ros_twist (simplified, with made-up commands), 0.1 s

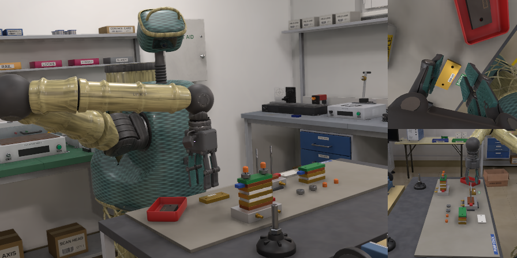R 513 -195 76, 0 0 -100, -100 -9 0, 46. Camera 1483 -972 410, -78 61 -15, 62 78 -6

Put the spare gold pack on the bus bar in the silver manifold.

twist: {linear: {x: -0.003, y: 0.103, z: -0.068}, angular: {x: 0.01, y: -0.02, z: -0.45}}
gripper: {position: 0.046}
